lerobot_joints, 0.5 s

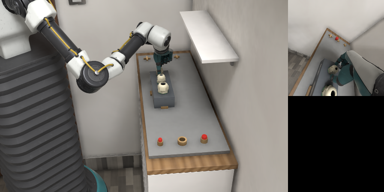R joints 8 42 104 61 -75 -28, 459 -360 97, 1 0 -100, 79 62 0, 20, tips 15 22 124, 15 72 125, 6 44 74, -10 40 66, -22 39 59. Torso joints 440. Base. Camera -474 -1275 796, 57 62 -54, 72 -69 -3
{"j1.pos": 8.4, "j2.pos": 42.3, "j3.pos": 104.0, "j4.pos": 61.3, "j5.pos": -75.3, "j6.pos": -27.9, "grip.pos": 21, "thumb_x.pos": 15.0, "thumb_y.pos": 22.2, "thumb_z.pos": 124.2, "index_x.pos": 15.4, "index_y.pos": 71.6, "index_z.pos": 125.1, "middle_x.pos": 6.1, "middle_y.pos": 43.5, "middle_z.pos": 74.2, "ring_x.pos": -9.5, "ring_y.pos": 40.1, "ring_z.pos": 65.5, "little_x.pos": -21.7, "little_y.pos": 39.0, "little_z.pos": 59.3, "t1.pos": 439.9, "forward.pos": 0.0, "left.pos": 0.0, "turn_left.pos": 0.0}

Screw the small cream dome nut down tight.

{"j1.pos": 9.8, "j2.pos": 42.2, "j3.pos": 102.4, "j4.pos": 63.9, "j5.pos": -77.1, "j6.pos": -32.5, "grip.pos": 11, "thumb_x.pos": 15.2, "thumb_y.pos": 29.0, "thumb_z.pos": 124.2, "index_x.pos": 15.5, "index_y.pos": 65.0, "index_z.pos": 125.2, "middle_x.pos": 5.8, "middle_y.pos": 43.7, "middle_z.pos": 73.9, "ring_x.pos": -9.6, "ring_y.pos": 40.2, "ring_z.pos": 64.8, "little_x.pos": -21.5, "little_y.pos": 39.0, "little_z.pos": 59.4, "t1.pos": 439.9, "forward.pos": 0.0, "left.pos": 0.0, "turn_left.pos": 0.0}
